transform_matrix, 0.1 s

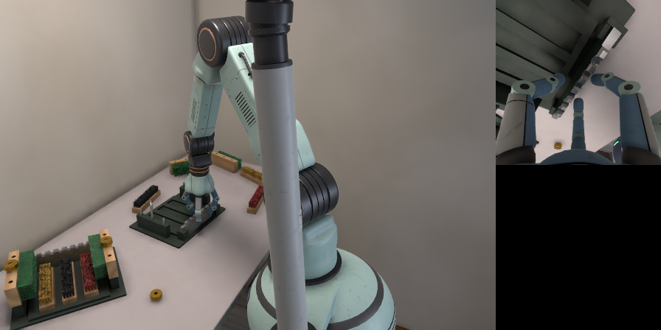R 355 -186 52, 2 1 -100, -100 5 -2, 46, tips 0 -32 146, 27 16 147, -27 16 147. Base. Camera -214 649 714, 39 -81 -44, -90 -44 2
matrix: -0.054 -0.998 0.019 0.355 -0.999 0.054 0.005 -0.186 -0.006 -0.019 -1.000 0.052; gripper: 0.046; thumb: 0.000 -0.032 0.146; index: 0.027 0.016 0.147; middle: -0.027 0.016 0.147
base: 0.000 0.000 0.000

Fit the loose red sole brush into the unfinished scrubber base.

matrix: -0.054 -0.998 0.019 0.354 -0.999 0.054 0.006 -0.186 -0.007 -0.019 -1.000 0.073; gripper: 0.058; thumb: 0.000 -0.037 0.146; index: 0.032 0.019 0.146; middle: -0.032 0.019 0.147
